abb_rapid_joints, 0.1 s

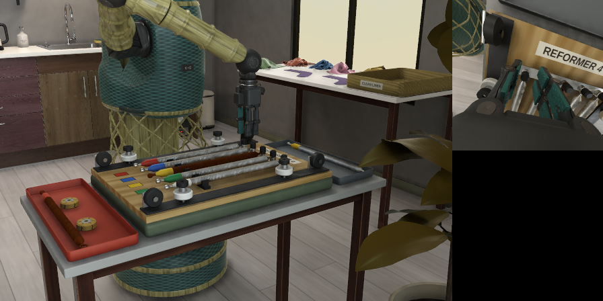R joints 116 30 53 115 -77 -60 -10, 645 -59 133, 0 0 -100, 99 -11 0, 33. Torso joints 582. Base. Camera 1875 -1136 556, -75 60 -29, 62 78 -1
MoveAbsJ [116.3,29.6,52.6,115.0,-77.2,-60.2,-9.6], vmax, fine, tool0;
g_MoveTo 33.0;
Set_torso [582.0];
Set_base [0.0,0.0,0.0];

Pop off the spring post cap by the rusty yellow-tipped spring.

MoveAbsJ [117.0,29.9,53.4,113.2,-75.1,-61.7,-12.0], vmax, fine, tool0;
g_MoveTo 36.0;
Set_torso [580.8];
